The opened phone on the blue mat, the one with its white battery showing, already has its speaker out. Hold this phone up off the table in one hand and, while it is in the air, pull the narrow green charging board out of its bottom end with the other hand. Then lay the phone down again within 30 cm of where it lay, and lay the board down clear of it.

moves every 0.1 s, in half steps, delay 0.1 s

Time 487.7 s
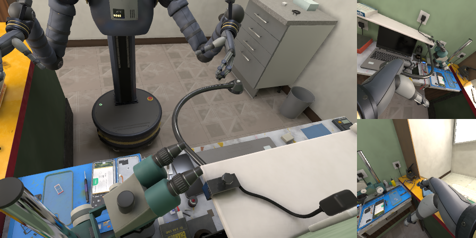C548 R389609382557560444443480421096t515488623i521606624m504606625r487607622l472604602e363657465 L536593402427553456444492582096t515512623i521394624m504394625r487393622l472396602e551633488

hold
Rt507504501i500503499m500501500
Rt537527501i501509496m500509499r500504499
Rt557557487i503525486m500522495r499513495l497504497
Rt548580466i505530479m500538483r497528485l494509493
Rt508585454i504526478m500534480r496530480l490516486
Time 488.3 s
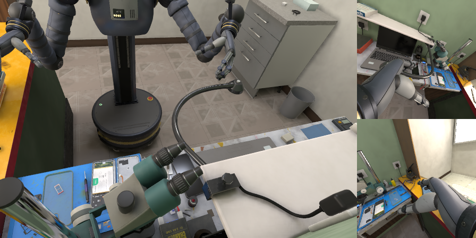C548 R389609382557560444443480421080t566528618i523623616m504624622r487617618l470606601e363657465 L536593402427553456444492582096t515512623i521394624m504394625r487393622l472396602e551633488

Rt485558465i503515485m501520484l491516485
Rt480528484i501505495m501508492r498509492l495507493
Rt489508497i499500500m500501499l498502497
Rt495494505i493477517m499474518r500489509l499498501
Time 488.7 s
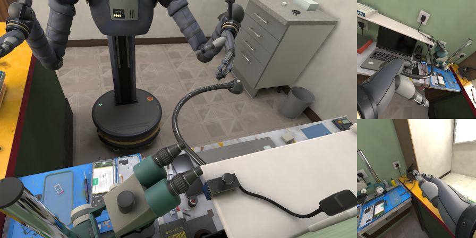C548 R389609382557560444443480421031t561600576i526639602m505652603r483643600l462619590e363657465 L536593402427553456444492582096t515512623i521394624m504394625r487393622l472396602e551633488

Rt492479512i491443526m499427520r502447521l502476513
Rt483465510i493423517m501402484r506409498l510438506
Rt471457500i498439503m503427453r507417457l515427475
Rt473464495i501469496m502469458r504456451l511452458
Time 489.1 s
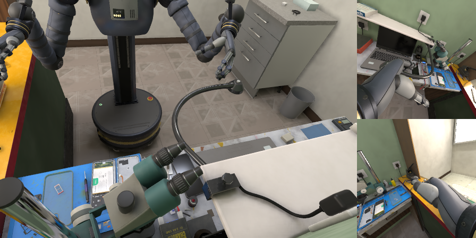C548 R389609382557560444443480421000t545574588i516568629m505558608r488563611l469568603e363657465 L536593402427553456444492582096t515512623i521394624m504394625r487393622l472396602e551633488

Rt483480494
Ri500497499m500499493l503499488
Rt496498497i500499500r500500495l501500495
R513500496499498504500l500500496 L497494508499504496500
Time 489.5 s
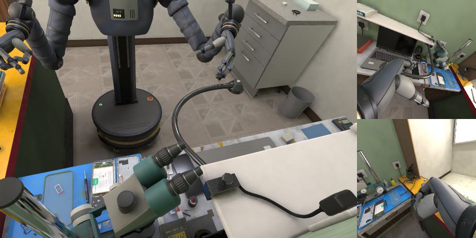C548 R389609382557560444443480421000t524545583i517548625m506544576r491539570l478538563e363657465 L536593402427553456444492582096t515512623i521394624m504394625r487393622l472396602e551633488

R531500486497496511500t499500498 L490484521497508492500
R555498476496492518500t499500498i500499500 L481472538494514486500
R578498468491488525500t498500498 L474466551493520479500
R591498461490486530500 L469468548492522475500
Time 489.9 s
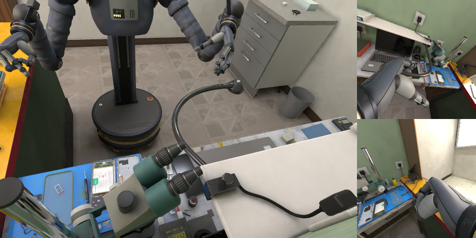C548 R398609379553564445448473419000t523544581i517548625m506544574r490540566l477538560e364655459 L533589408429557460450498587096t515512623i521394624m504394625r487393622l472396602e553630489

R594500458491486531500 L467480535490524473500
R591502452491486531500 L466490520490524473500
R588504447491484531500 L465496513492524475500
R582506441491484531500 L465498513492524475500
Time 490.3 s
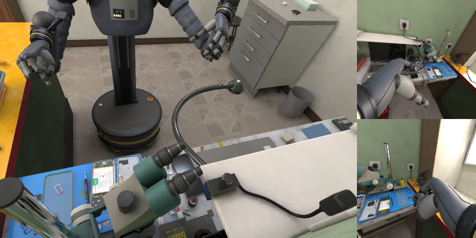C548 R417610369543572445466457417000t521544580i517547624m506544574r490540566l477538560e370650447 L526585415435569467467513593096t515512623i521394624m504394625r487393622l472396602e556628489

R581506437491486531500 L463498511492524475500
R580508435490486530500 L465496510490524473500
R578508434490484530500 L465498510490524473500
R580510432490484530500 L463498511492524475500
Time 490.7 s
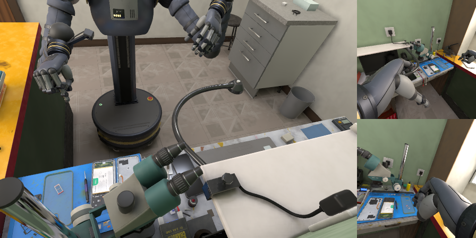C548 R435611356531577444486446417000t521544580i517547624m506544574r490540566l477538560e377644436 L519585417445579473488524596096t515512623i521394624m504394625r487393622l472396602e556625487

R580508432490486530500e537462452 L462498513492524475500
R574508438491486528500 L466498511492522475500
R564508445493488524500 L470498510493520479500
R554506452494490520500 L473498510494518483500
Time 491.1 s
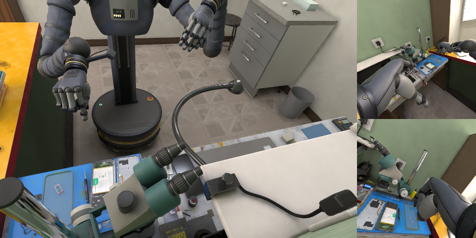C548 R450613342520579442508440421000t521544580i517547624m506544574r490540566l477538560e386636426 L512585420457587477509530595096t515512623i521394624m504394625r487393622l472396602e557621484

R545504461494492517500 L477500508494514486500
R531502475497494511500 L486500506496508490500
L494500503499504496500
hold
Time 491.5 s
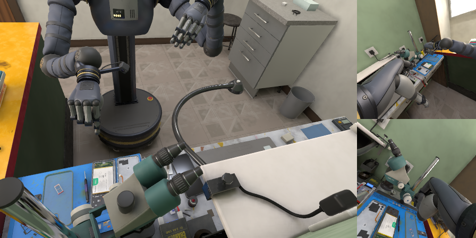C548 R459614335514579440519439423000t521544580i517547624m506544574r490540566l477538560e391632423 L508585421463590477520532593096t515512623i521394624m504394625r487393622l472396602e557620482

hold
hold
R500506500 L500504500e496508496
R500518500e496518499 L500518500e496520496
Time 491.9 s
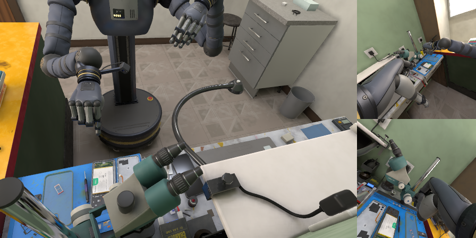C548 R459614335514579440519439423000t521544580i517547624m506544574r490540566l477538560e391633423 L508585421463590477520532593096t515512623i521394624m504394625r487393622l472396602e556621482

R499534499e496534499 L500534500e499536499
R499546499e499544501 L501546499e499546501
R500554500e499550504 L501554499e499552507
R501552501e499548504 L500552500e500550506
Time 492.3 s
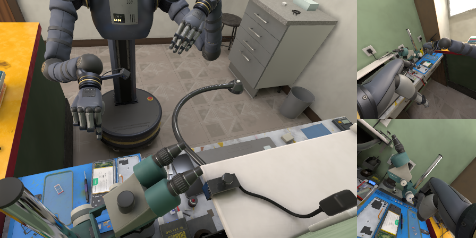C548 R459623335514579440518439423000t521544580i517547624m506544574r490540566l477538560e390641423 L508594421463590478520532593096t515512623i521394624m504394625r487393622l472396602e556630483

R500546500e499544501 L499546501e500544503
R500538500e500540500 L499538501e501538499
R500534500e500538497 L500534500e501536496
R500522500e501532496 L500522500e500526492
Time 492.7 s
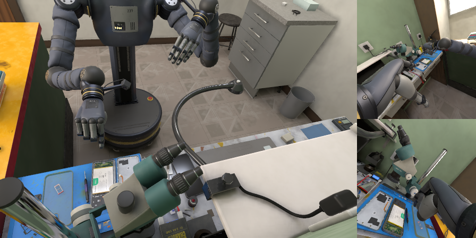C548 R459633335514579440518439423000t521544580i517547624m506544574r490540566l477538560e390650423 L508603421463590477520532593096t515512623i521394624m504394625r487393622l472396602e556639483

hold
hold
L499500501
hold
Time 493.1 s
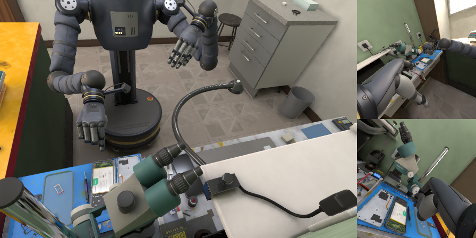C548 R459634335514579440518439423000t521544580i517547624m506544574r490540566l477538560e390652423 L508605421463590477520532593096t515512623i521394624m504394625r487393622l472396602e556640482

hold
R503512486497500500500
R504522467496500499500
R507536448494500497500
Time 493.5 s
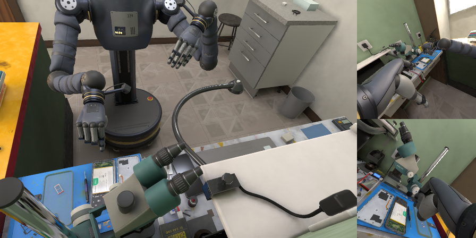C548 R459636333514578439518438424000t521544580i517547624m506544574r490540566l477538560e391652423 L508605421463590477520532593096t515512623i521394624m504394625r487393622l472396602e556640482

R509542432492498497500
R512548427490498499500
R510548425490500499500
R510548425492500497500
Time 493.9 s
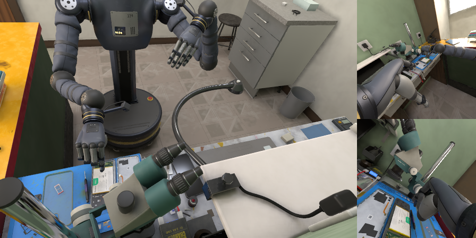C548 R461645318516575435518433428000t521544580i517547624m506544574r490540566l477538560e397650422 L508605421463590477520532593096t515512623i521394624m504394625r487393622l472396602e556640482

R510546428492500497500
R510540436493500499500
R512532446494500500500
R509522458
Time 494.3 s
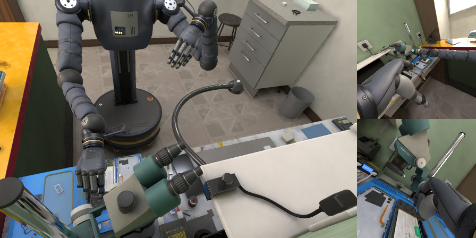C548 R464654303517571432517430431000t521544580i517547624m506544574r490540566l477538560e408643419 L508605421463590477520532593096t515512623i521394624m504394625r487393622l472396602e556640482

R507516470
R504510484
R503508494
R500508497
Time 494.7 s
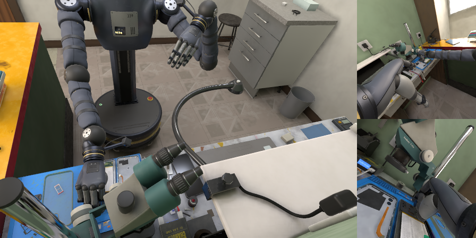C548 R465658298517571431517429432000t521544580i517547624m506544574r490540566l477538560e414637417 L508605421463590477520532593096t515512623i521394624m504394625r487393622l472396602e556640482

R500510494
R501510496
R503510500
R500508500
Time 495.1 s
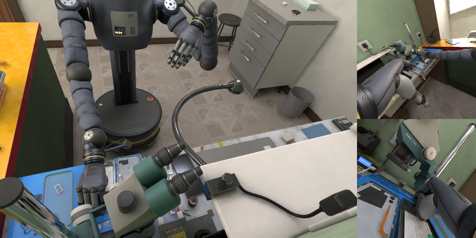C548 R465660297517570431517429432000t521544580i517547624m506544574r490540566l477538560e416635417 L508605421463590478520532593096t515512623i521394624m504394625r487393622l472396602e556640482

hold
hold
hold
R496502504507500501500
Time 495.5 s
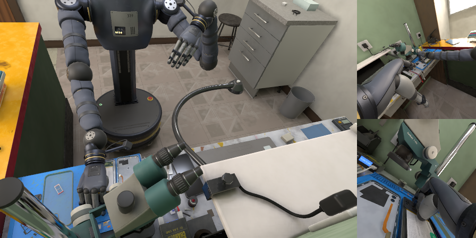C548 R465660297517571431517429431000t521544580i517547624m506544574r490540566l477538560e416634417 L508605421463590477520532593096t515512623i521394624m504394625r487393622l472396602e556640482

R493502510514500503500
R494502514514498503500
R497500520
R496500524503500500500
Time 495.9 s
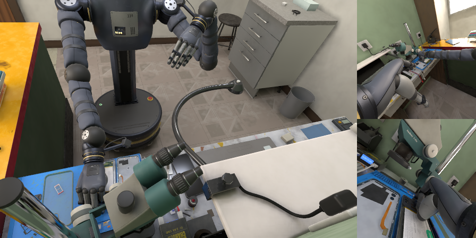C548 R464661299516576437519435426000t521544580i517548625m506544574r490540566l477538560e412638418 L508605421463590478520532593096t515512623i521394624m504394625r487393622l472396602e556640482

R494500528503500500500
R491500531
R491500534501500501500
R493500532501500501500
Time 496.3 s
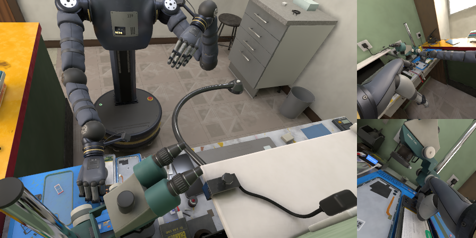C548 R463661306516577438519436425000t521544580i517548625m506544574r490540566l477538560e406647421 L508605421463590478520532593096t515512623i521394624m504394625r487393622l472396602e556640482

R493500532503500500500
R493500530
R493500527
R494500520501500501500
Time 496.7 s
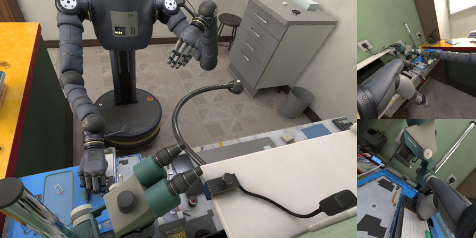C548 R461661312515578439519438424000t521544580i517548625m506544574r490540566l477538560e402653424 L508605421463590478520532593096t515512623i521394624m504394625r487393622l472396602e556640482

R496500516
R497500511
hold
hold
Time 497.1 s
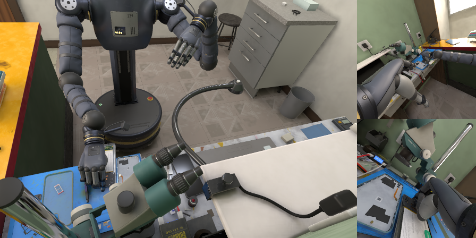C548 R460661315515578440519438424000t521544580i517548625m506544574r490540566l477538560e400654425 L508605421463590478520532593096t515512623i521394624m504394625r487393622l472396602e556640482

hold
R501498496
R503496492i500499499
R503488492
R499476496501502499500
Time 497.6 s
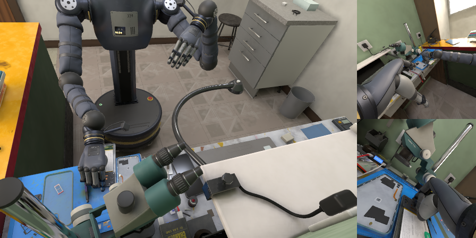C548 R461660314515579440519438424000t521544580i518546624m506544574r490540566l477538560e401653424 L508605421463590478520532593096t515512623i521394624m504394625r487393622l472396602e556640482

R487458510509506494500
R474446525516508487500e469490489
R464458535523510483500e460496491
R459476541526514480500e467506501
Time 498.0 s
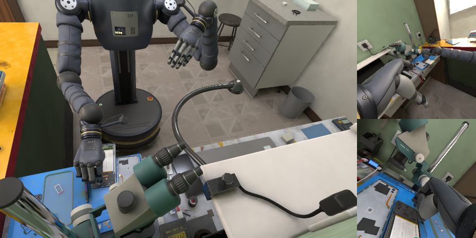C548 R457651317517582445512443418000t521544580i518545624m506544574r490540566l477538560e396651422 L508605421463590477520532593096t515512623i521394624m504394625r487393622l472396602e556641482

R457488542528514480500e477512508
R455488542528514480500
R455488542528514480500
R455486542528514480500
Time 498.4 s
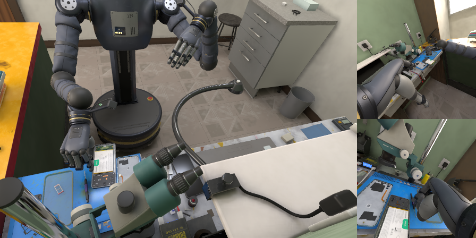C548 R448649327525589461496461408000t521544580i518545624m506544574r490540566l477538560e392654424 L508605421463590478520532593096t515512623i521394624m504394625r487393622l472396602e556640482

R455488542528514480500
R456488541528516480500
R456488541528516480500
R455490542528514480500
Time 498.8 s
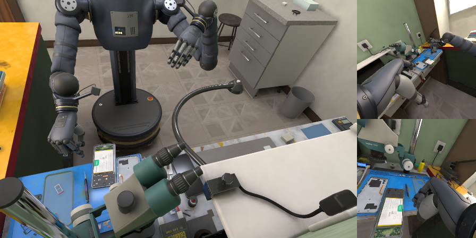C548 R439646337535591476481482404000t521544580i518545624m506544574r490540566l477538560e389655425 L508605421463590478520532593096t515512623i521394624m504394625r487393622l472396602e556640482

R455490542527514479500
R456488541527514479500
R460490539527512482500
R463492537526512483500
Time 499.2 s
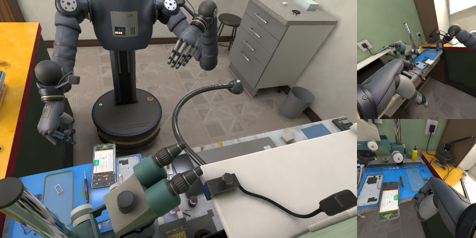C548 R430644346547588490470505405000t521544580i518545624m506544574r490540566l477538560e387657426 L508605421463590478520532593096t515512623i521394624m504394625r487393622l472396602e556640482

R466494531521510485500
R473494524517508489500
R486496514511504494500
R496498504504502499500
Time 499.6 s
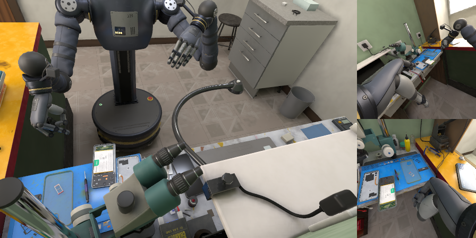C548 R424642353555583498465522409000t521544580i518545624m506544574r490540566l477538560e387657426 L508605421463590478520532593096t515512623i521394624m504394625r487393622l472396602e556640482

hold
R500500500
hold
Rt500500508i499510503m500500504r500500501
Rt498492529i497529505m499505522r499499513l501499505
Rt495468542i499544503m498528543r498508537l501501526
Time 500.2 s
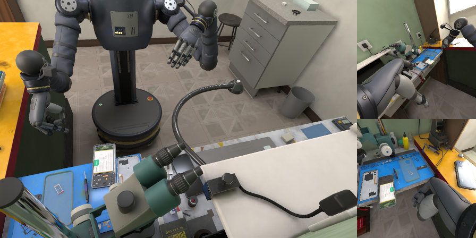C548 R423642353555583499464523409000t521544586i517551625m506543578r490539568l477538560e387657426 L508605421463590478520532593096t515512623i521394624m504394625r487393622l472396602e556640482

Rt495450532i502546498m499551542r497545552l497525546
Rt497455513i503533496m499550525r498561539l493560536
Rt499474500i502521496m500534507r499549514l494556515
Rt499490498i503510497m500516500r501526499l498537495
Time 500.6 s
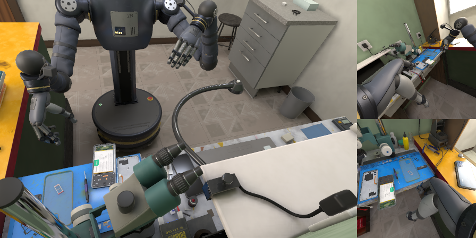C548 R423642353555583499464523409088t516494625i518599626m504595626r487589624l472580610e387657426 L508605421463590478520532593096t515512623i521394624m504394625r487393622l472396602e556640482

Rr500512498l500515494
hold
Rt500499500m500501500l501503498
Rl500501500
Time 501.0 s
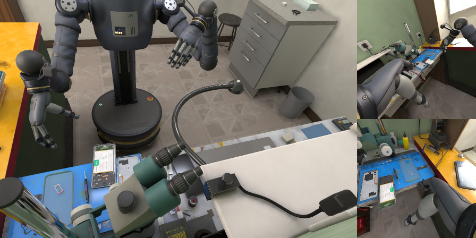C548 R423642353555583499464523409096t515488623i521605624m504606625r487607622l472604602e387657426 L508605421463590478520532593096t515512623i521394624m504394625r487393622l472396602e556640482

Rt500508501i500494501m500496500r500497500l500499501
R501502501504502496500t500512501i500484501m500488500r500489500l500492505
R504506501511506492500t500513501i500485501m500488500r500489500
R507512501520510486500t500513500i500488500m500488500r500489500l501492504
R510518501526514480500t500513500i500488500m500488500r500489500l501493503
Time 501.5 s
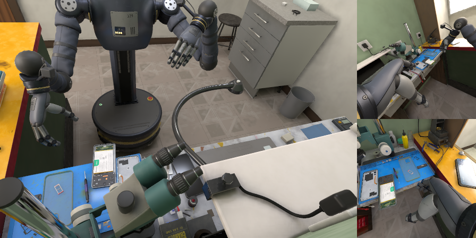C548 R424643353559581502463529412076t515501624i521590625m504594625r487596622l472597606e389656426 L508605421463590477520532593096t515512623i521394624m504394625r487393622l472396602e556640482

R510518501528516478500t500513500i500488500m500488500r500489500l500492503
R508518503530516479500t500512500i500488500m500488500r500489500l500490501e516496496
R508518503528514480500t500510500i500490500m500488500r500488500l500488500e497496497
R508520503527514479500t500508500i500495500m500489500r500488500l500490499e493496499
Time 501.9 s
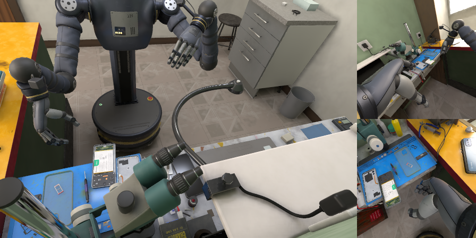C548 R427647354571569511460553425044t515517624i521574625m504579625r487581622l473584610e392655425 L508605421463590477520532593096t515512623i521394624m504394625r487393622l472396602e556640482

R508520503527516479500t500502500i500497500m500495500r500495500l500495500e489498500
R510520504530516479500t500502500m500497500r500496500l500494500e482498498
R510520504530514479500t501507498i500495499m500498499e476498498
R508520503530514479500t500501500i501500500m500499500l500498500e475500500
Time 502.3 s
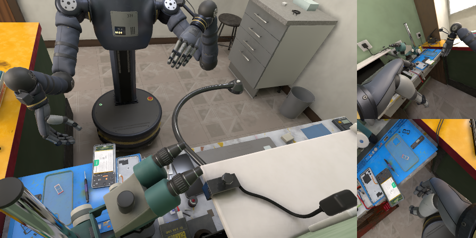C548 R429650355583554515462573443033t515522624i521570625m504570625r488572622l472574609e389655425 L508605421463590477520532593096t515512623i521394624m504394625r487393622l472396602e556640482

R507522499527514479500t500507499i500496500m500498500l500499500e475500500
R509520494527516479500t500498501i500502501m500500501e475496500
R507520487528516480500i500502500e475492497
R506522483530514479500m500501500e476488493
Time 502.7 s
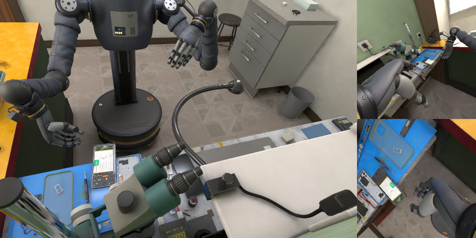C548 R432654354592537515470588465028t515526624i521568626m504569625r488571622l472573609e383654425 L508605421463590478520532593096t515512623i521394624m504394625r487393622l472396602e556640482

R504524479528514478500e477486491
R504524479527516479500e489488494
R504520482524514482500e503492494
R506516486521512485500
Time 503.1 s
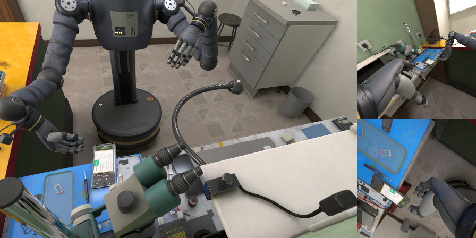C548 R433659350597520511482597487031t515524625i521570625m504570625r488571622l472573609e381652423 L508605421463590478520532593096t515512623i521394624m504394625r487393622l472396602e556640482

R506512489516508487500
R504510493511506492500
hold
hold
